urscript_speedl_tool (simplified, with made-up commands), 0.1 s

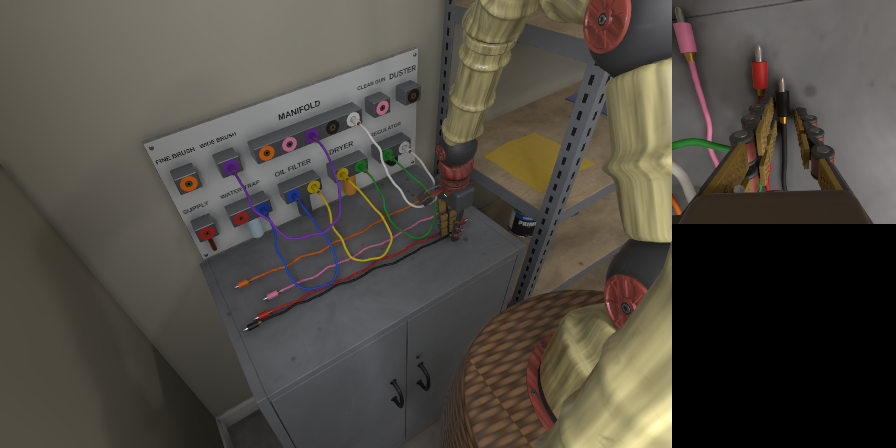R 219 759 742, 6 100 8, 42 4 -90, 22. Base. Camera 781, -8 68 73, 99 11 0

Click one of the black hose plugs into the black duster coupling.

speedl(in_tool([0.000, 0.000, 0.000, 0.00, 0.00, 0.00]), a=5)
rq_move(255)
set_base([0.000, 0.000, 0.00])
